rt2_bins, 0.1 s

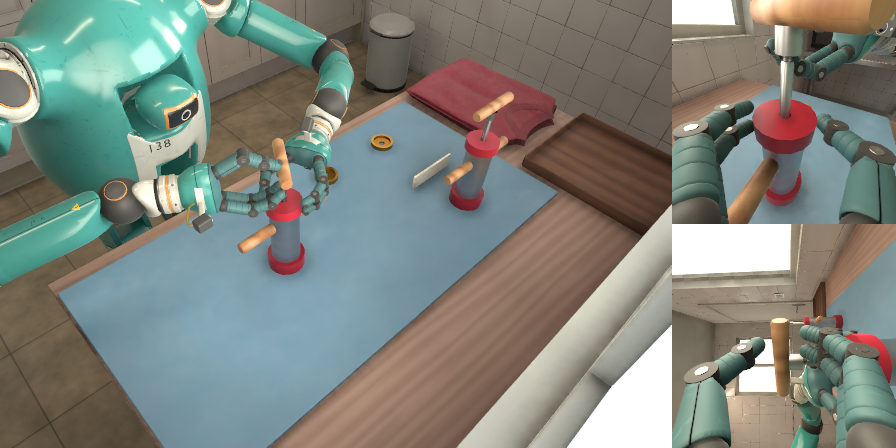R 481 -77 1123, 68 73 3, 3 1 -100, 36, tips 0 -29 145, 12 24 146, -12 24 147. L 467 -33 1038, 27 -94 -20, -96 -28 -1, 65, tips 0 43 145, 12 -40 147, -12 -39 147. Base. Camera 893 -536 1683, -36 57 -73, 82 57 4

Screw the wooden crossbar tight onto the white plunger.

0 123 122 128 126 130 128 184 128 128 128 128 128 128 128 128 128 128 128 128 128 128 128 133 128 129 128 128 129 128 128 128 128 128 128 128
